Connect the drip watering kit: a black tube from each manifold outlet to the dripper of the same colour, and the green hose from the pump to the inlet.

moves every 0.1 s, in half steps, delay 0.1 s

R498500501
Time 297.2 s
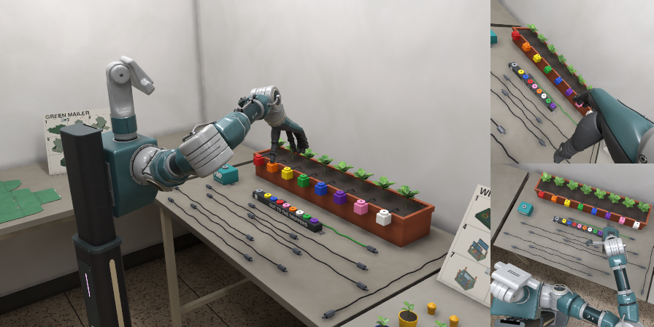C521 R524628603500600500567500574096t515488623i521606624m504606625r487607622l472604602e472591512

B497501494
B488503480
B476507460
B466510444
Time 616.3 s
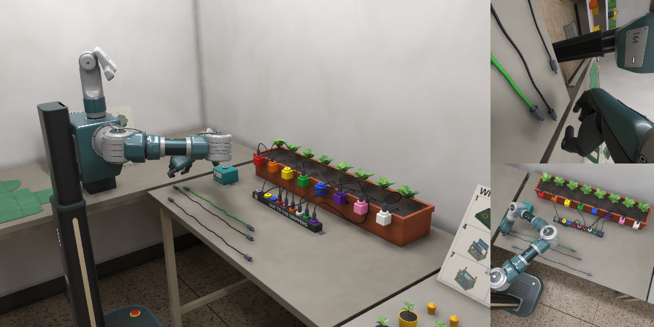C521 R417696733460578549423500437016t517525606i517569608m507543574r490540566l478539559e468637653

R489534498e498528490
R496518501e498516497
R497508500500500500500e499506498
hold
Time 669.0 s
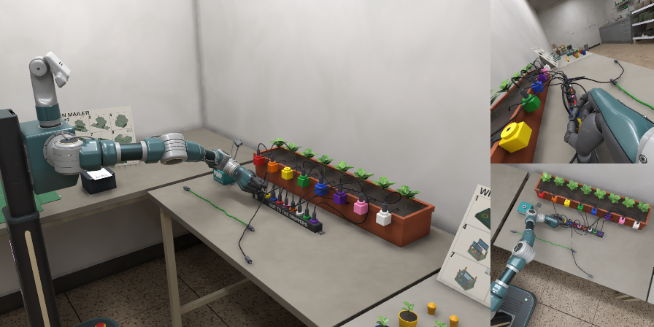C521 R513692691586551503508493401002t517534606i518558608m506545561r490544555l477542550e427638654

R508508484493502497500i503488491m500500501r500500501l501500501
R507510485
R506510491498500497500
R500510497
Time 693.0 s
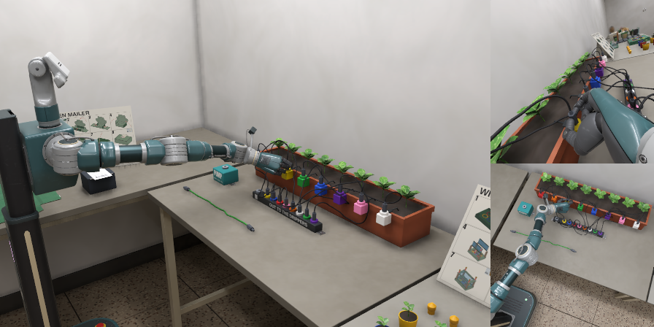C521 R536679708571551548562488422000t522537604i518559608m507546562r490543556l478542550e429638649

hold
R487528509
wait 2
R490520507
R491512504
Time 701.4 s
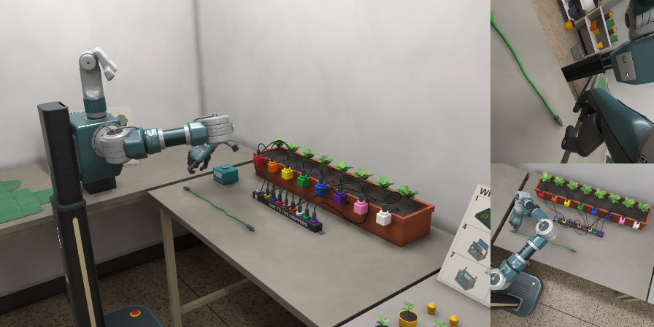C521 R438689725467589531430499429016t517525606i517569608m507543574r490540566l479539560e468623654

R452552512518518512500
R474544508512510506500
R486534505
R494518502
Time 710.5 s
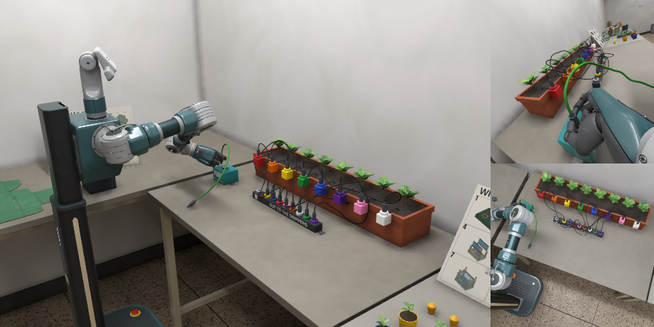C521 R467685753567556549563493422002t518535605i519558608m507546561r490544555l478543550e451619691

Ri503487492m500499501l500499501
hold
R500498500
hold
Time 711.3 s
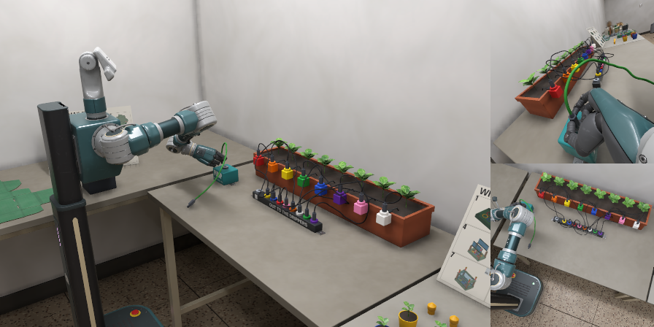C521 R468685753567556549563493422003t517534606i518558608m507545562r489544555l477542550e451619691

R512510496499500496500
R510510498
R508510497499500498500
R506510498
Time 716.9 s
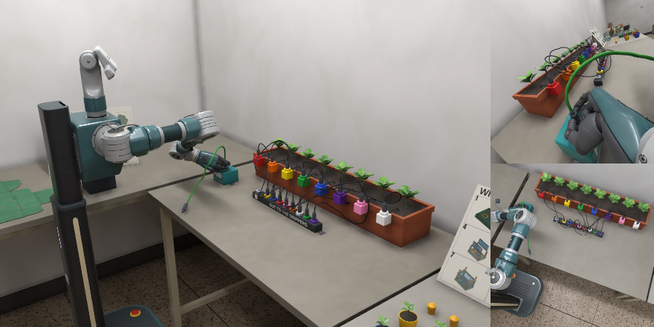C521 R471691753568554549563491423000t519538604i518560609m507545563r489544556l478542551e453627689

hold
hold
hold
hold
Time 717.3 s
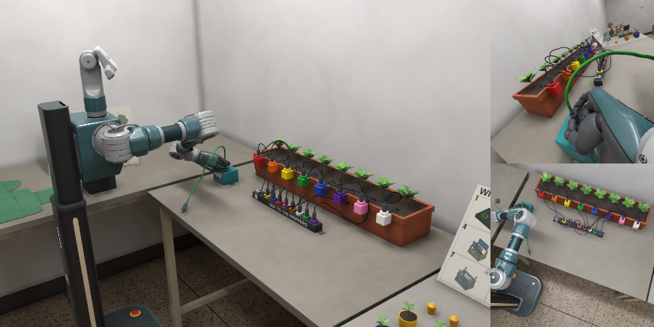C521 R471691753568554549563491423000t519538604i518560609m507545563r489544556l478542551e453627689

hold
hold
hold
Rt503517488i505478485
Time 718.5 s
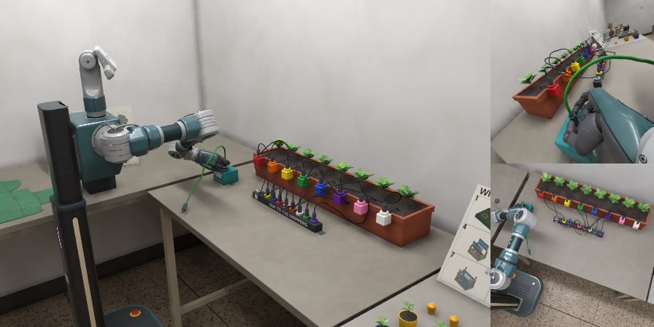C521 R470689752568554549563491423007t519532605i517565609m507545563r489543557l477542551e453627688

R459456448493498507500t499494501i500503500m500500506r500499505l501499504e513452476
R456464433482492520500m499500506r500500503e516436464
R459476424473490531500i500499500r500500502e525438446
R465488422468488537500m500499504r500500502l500500502
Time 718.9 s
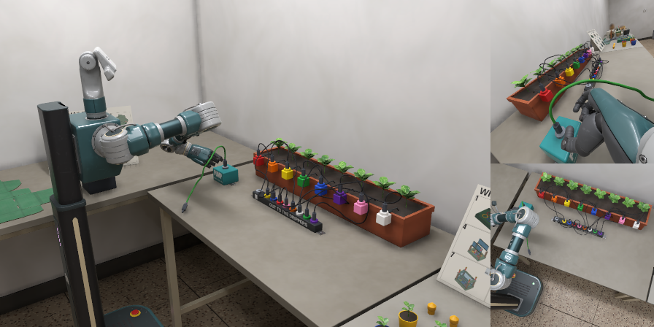C521 R461681741561563547566491426017t517524606i517570608m506544571r490541562l478540556e456618684

R470500426463486538500r500500502
R472508429462486536500r500500502l500500502e516458447
R470512430461486535500r500500502e503440459
R470510430460486533500e496438463
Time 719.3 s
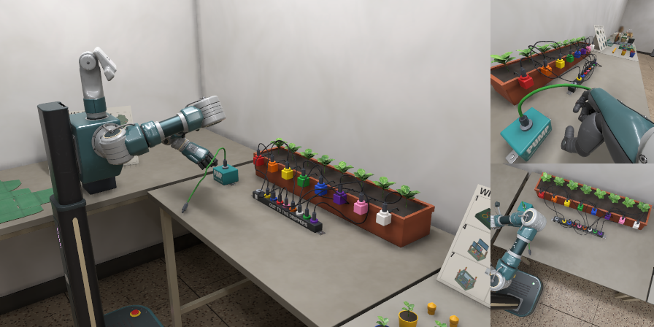C521 R455683725538586534575493434017t517524606i517569608m507543574r490541564l478540558e461609671

R470510430458486534500r500500502l501500501e502462462
R472510432457486533500
R470510433457484530500l501499501
R468510434456484528500
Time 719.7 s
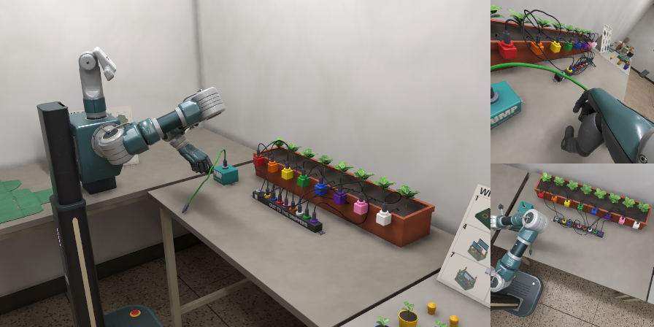C521 R448685710513599510583494444017t517524606i517569608m507543574r490541566l479540559e461601664

R468510434456484528500
R467510435455486527500
R466512434454484525500
R465516437452484522500e492492520
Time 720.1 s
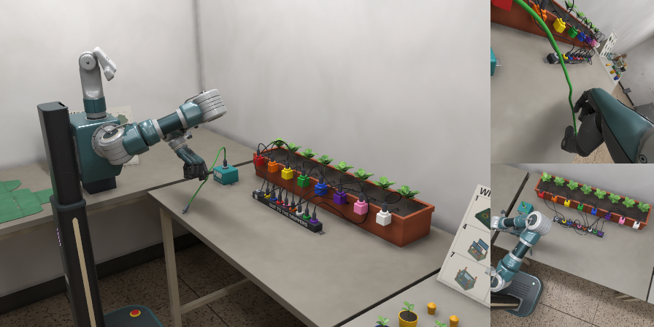C521 R440687696494598481589497455017t517524606i517569608m507543574r490541566l479539559e462601660

R468520437453484521500e486492532
R471524445454484518500e489508537
R472532449457484518500
R478540459463488514500
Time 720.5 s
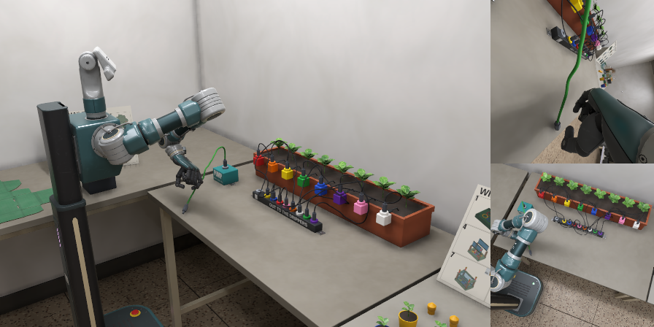C521 R434691683484585450594498467017t517524606i517569608m507543574r490541566l479539559e461602665

R482544471474492508500
R488540484485494503500
R493530493494498502500
R496516498
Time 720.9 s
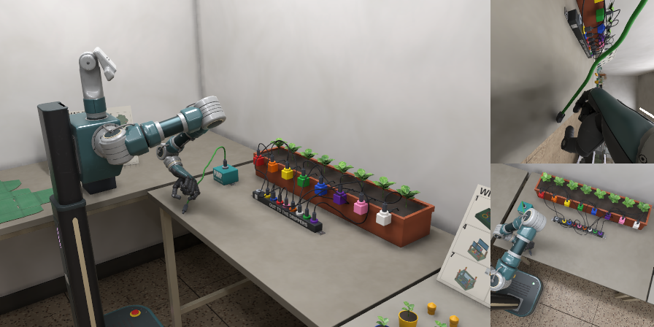C521 R431699677483575436596499473017t517524606i517569608m507543574r490541566l479539559e461610672

hold
hold
R498500501
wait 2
R498500497508500497500
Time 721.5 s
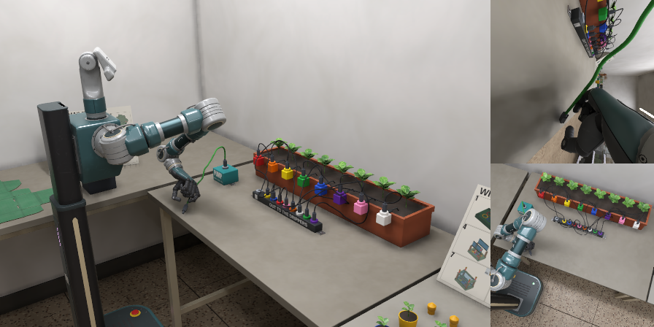C521 R431701677482575436596499472017t517524606i517569608m507543574r490541566l479539559e461612672

R498502494517502496500
R500506493523504494500
R501508492527506493500
R501510492529506492500
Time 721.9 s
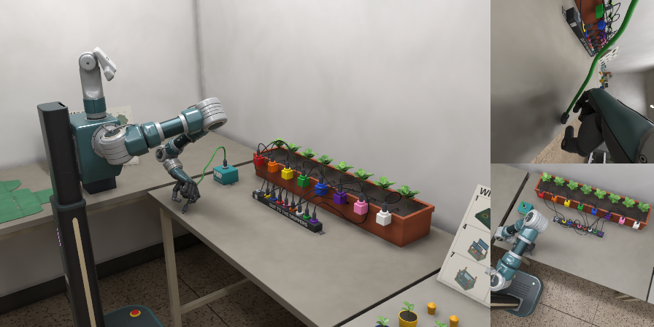C521 R431702676484582445596499470017t517524606i517569608m507543574r490541566l479539559e462611669

R500512490529504492500
R501514492526504492500
R500516493521504492500
R499516496514502495500
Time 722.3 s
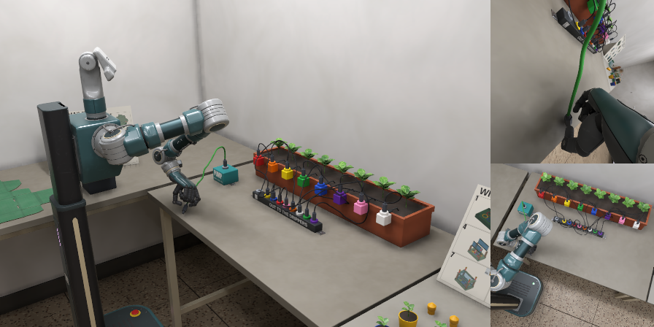C521 R432705675487592462594500467017t517524606i517569608m507543574r490541566l479539559e464611663

R498516497506500498500
R498510501
R498504501502502499500
hold
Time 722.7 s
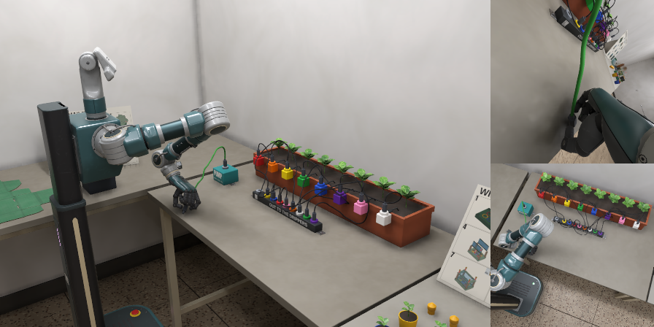C521 R432708674488593466594500467017t517524606i517569608m507543574r490541566l479539559e465613662

hold
R497498500t500503500i501497500
Rt500505500i501495500
R497498500i501495500
Rt500503500i500495500
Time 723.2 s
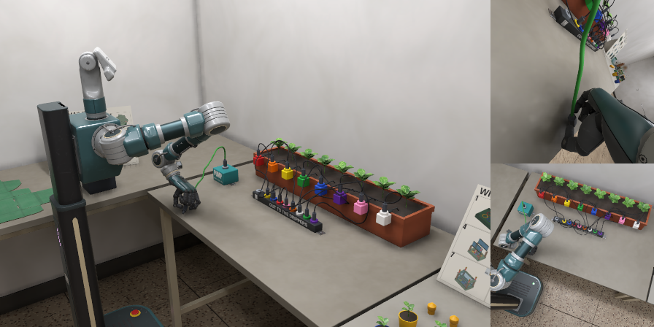C521 R432708674488594467594500466013t517527606i518567608m507543574r490541566l479539559e465613661

R497500500t500502500i500495500
Rt500502500i500495500
Rt500502500i501495500
Rt500503500i501495500
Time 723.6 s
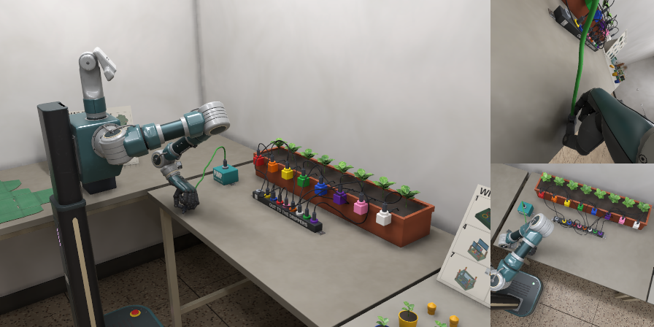C521 R432708674488594467594500466006t517530607i518560608m507543574r490541566l479539559e465613661

Rt500500499i500499499
Rt501510495i502491494m500500498r500500498l500500499
Rt503520488i504482487m500500497r500500497l500500497
Rt503526483i505477482m500500497
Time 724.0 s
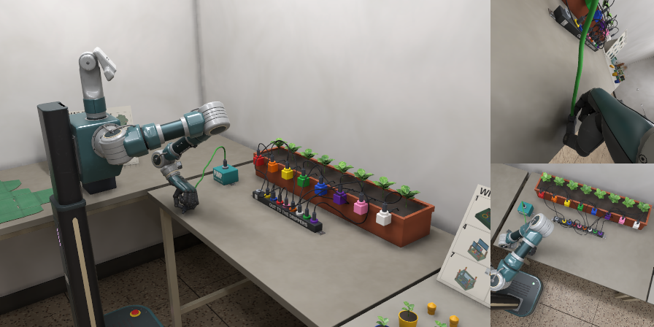C521 R432708674488594467594500466004t517531606i519558608m507543574r490541566l479539559e465613661

Rt503525483m500500497r500500497
R498498501t503527482i506475482m500500497r500500497l501501498
R497490500i506475481m500500497l501501498
R497482500m500500497r500500497l501501498
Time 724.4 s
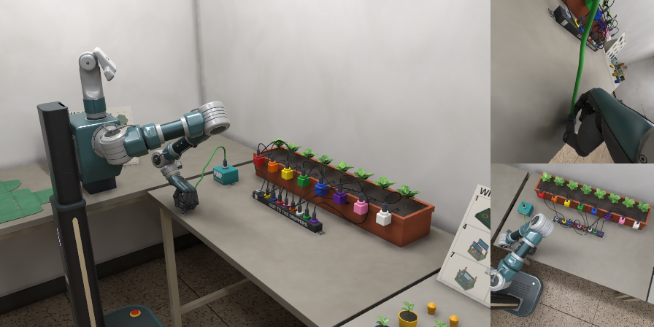C521 R432708674488594467594500466003t519533607i519558608m507543570r490540562l479539556e465613661

R497468500t502526480m500500497l500500498
R497462500e497466485
R498472501m500500497r500501497l500500498e496472491
hold
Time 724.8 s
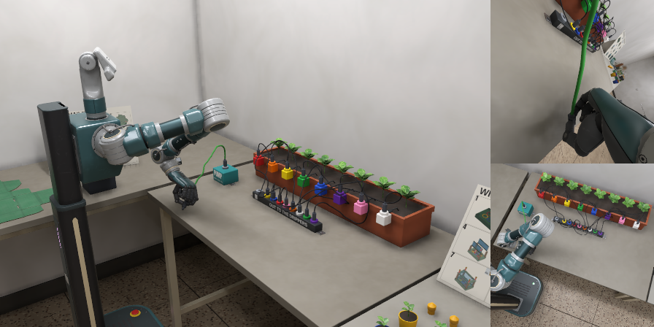C521 R432702674489594467594500466002t520533607i518558608m507544566r490540560l479540553e465608659

hold
R497500500m500501498r500501498l500501499
hold
R497506500
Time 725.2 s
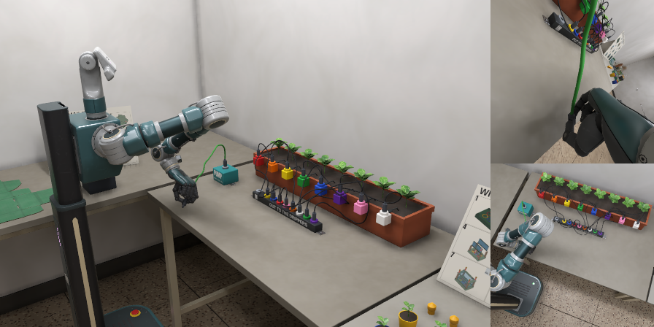C521 R432701674488594467594500466002t520534607i518558608m507544563r490542557l478541552e464607659

R498520501
R498528501
R497526500
R496516501
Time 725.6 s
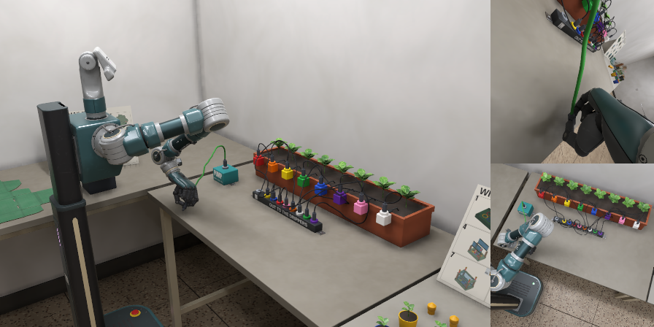C521 R432705674488594467594500466003t520534607i518558608m507545563r490542556l478541551e465609660

hold
hold
hold
R498500501t499515492i503485492
R498502501t499500500i500499500
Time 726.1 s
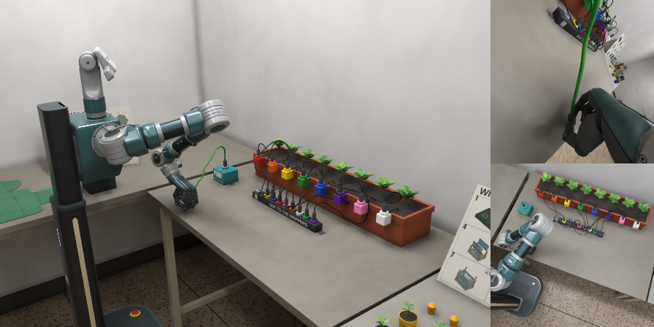C521 R432706674488594467594500466003t520534607i518558608m507545563r490542556l478541551e465611661

Rt500499500i500501500
Rt501498500i500502500
Rt501498499i500502499
Rt501497499i500503499
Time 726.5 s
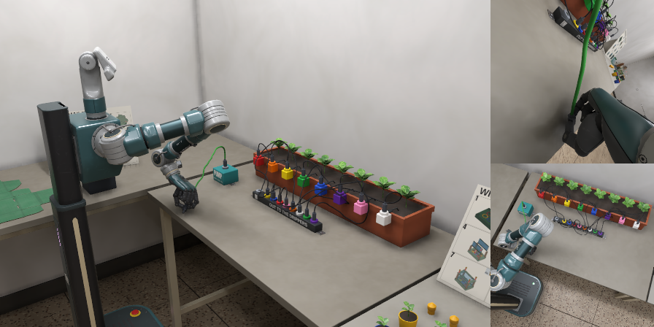C521 R432707674488594467594500466005t520532608i518560609m507545563r490542556l478541551e465612661

Rt499492500i499508499m500499504r500499504l500499502
R497498500t498494500i499509500m500498507l500498505
R497488500t497496500i499506500m500498507r500497504
R497476500t498499499m500500506r500499505
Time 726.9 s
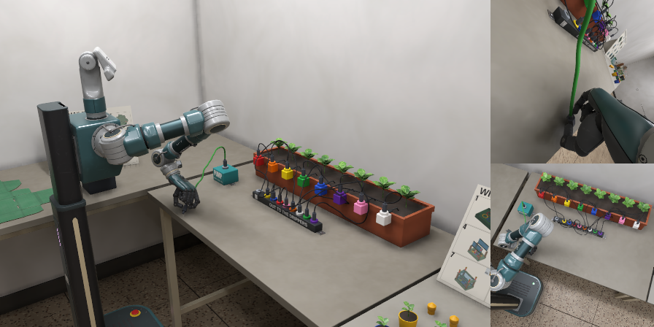C521 R432707674488594467594500466015t520525607i517567608m507543566r490541559l478540553e465612661

R497466500m499501505l501500502
R498464501r500501503
R498476501r500500502l501500502
R498490501m500500501r500500502l500500502
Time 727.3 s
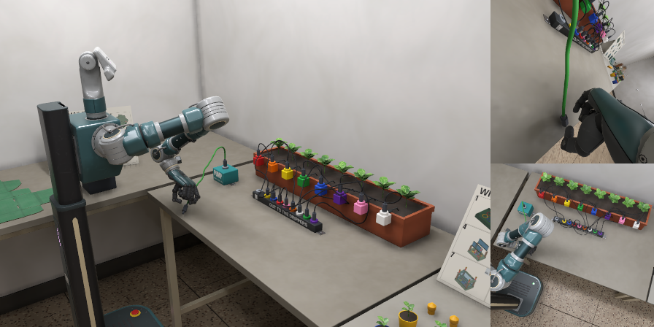C521 R432701674488594467594500466017t518524606i517569608m506543573r490540564l479539557e464607659

hold
Rl500500501
hold
R497506500
R497518500500502500500
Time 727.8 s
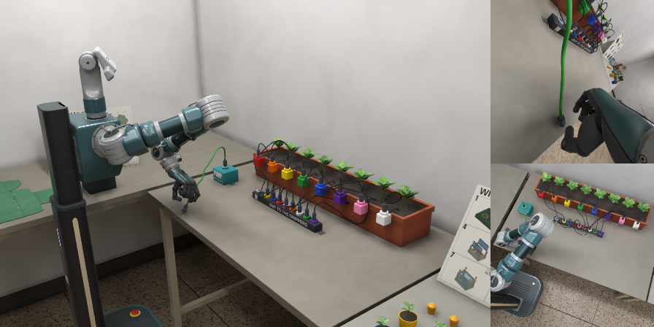C521 R432700674488594467594500466017t518524606i517569608m506543574r490540566l479539559e464606658

R497528500
R497530500500502500500
R497528500500502500500
R497522500
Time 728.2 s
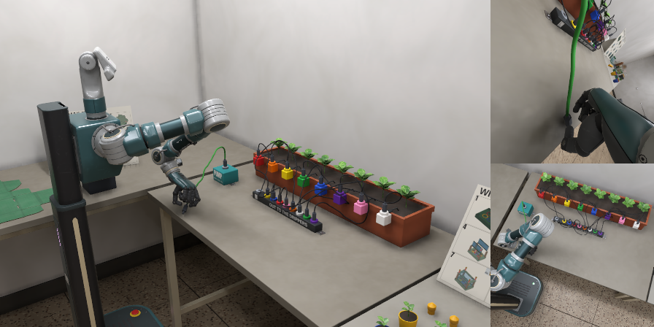C521 R432705674488594467594500465017t518524606i517569608m506543574r490540566l479539559e465610660

R498514501
hold
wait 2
R497498500t500505500i501495500
R496498498
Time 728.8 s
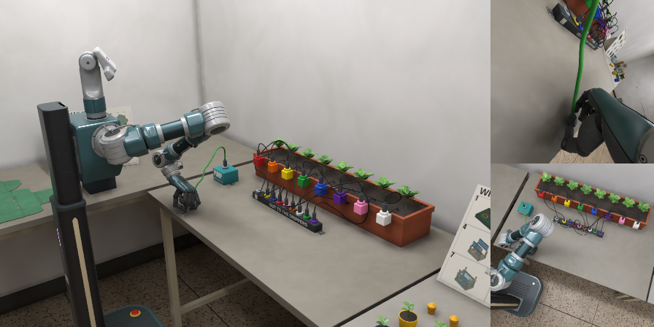C521 R432708674488594467593500464017t518524606i517569608m506543574r490540566l479539559e465613661

Ri501495500
R497500500t500502500i500495500
Ri500495500
Rt500502500i500495500
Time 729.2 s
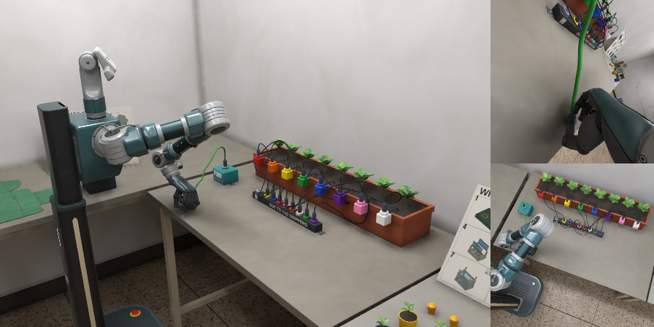C521 R432708674488594467593500464009t518529606i518563608m506543574r490540566l479539559e465613661

Rt500503500i501495500
Rt500504500i501495500
Rt500501500i500499500
Rt501509495i502491494m500500499r500500499l500500499
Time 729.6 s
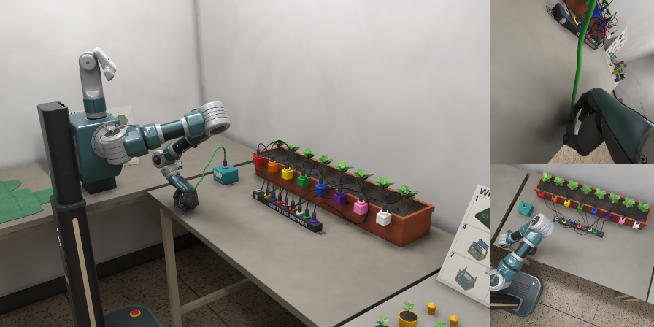C521 R432708674488594467593500464004t518531607i519559609m506543574r490540566l479539559e465613661

Rt502519488i504482486m500500497r500500497l500500497
Rt503526483i505476481l501500497
Rm500500497r500500497
Rt503527482i506475481m500500497r500500497l501501498
